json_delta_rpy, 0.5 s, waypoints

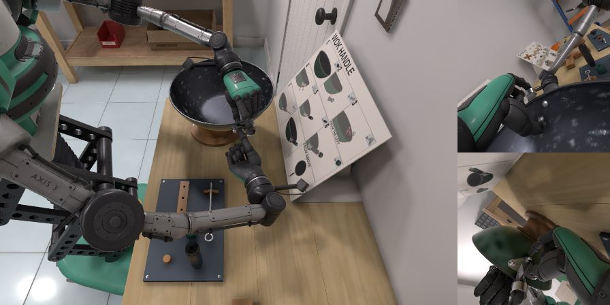R 513 -142 109, -3 83 55, -3 55 -83, 5, tips 8 32 124, 19 60 125, 7 44 72, -10 41 65, -21 40 59. L 515 -145 144, 4 -50 -87, -7 86 -50, 44, tips 15 -9 124, 15 -92 125, 6 -45 63, -10 -43 56, -22 -42 51. Base. Camera 342 -603 646, 17 60 -78, 96 -29 -1

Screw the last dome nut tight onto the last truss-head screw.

{"right": {"position": {"x": 1.1, "y": 0.2, "z": 0.3}, "grip": 0.07, "thumb": {"thumb_x": 8.0, "thumb_y": -1.3, "thumb_z": -0.4}, "index": {"index_x": -4.7, "index_y": 1.4, "index_z": 0.0}, "middle": {"middle_x": 0.0, "middle_y": -1.0, "middle_z": 2.0}, "ring": {"ring_x": 0.0, "ring_y": -1.0, "ring_z": 1.0}, "little": {"little_x": 0.0, "little_y": -1.0, "little_z": 1.0}}, "left": {"position": {"x": 0.0, "y": -0.6, "z": -1.2}, "rotation": {"roll": -0.2, "pitch": 0.0, "yaw": -0.1}, "grip": 0.31, "thumb": {"thumb_x": 1.9, "thumb_y": -17.9, "thumb_z": -1.2}, "index": {"index_x": 1.2, "index_y": 14.1, "index_z": 1.0}, "middle": {"middle_x": 0.0, "middle_y": 0.7, "middle_z": 0.2}, "ring": {"ring_x": -0.2, "ring_y": -0.3, "ring_z": -0.4}, "little": {"little_x": 0.7, "little_y": 0.9, "little_z": 0.3}}}
